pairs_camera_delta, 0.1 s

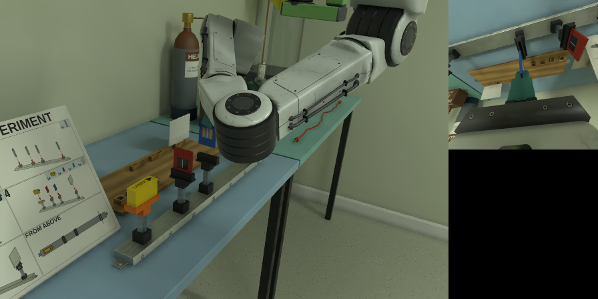R -38 -71 1039, -38 78 50, -51 28 -81, 3. Base. Camera 541, 8 -92 -37

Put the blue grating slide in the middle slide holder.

position x=+4 y=+13 z=-2 rotation rx=+0.3 ry=-2.6 rz=-1.6 grip=-3 | base forward=+0 left=+0 turn_left=+0.0
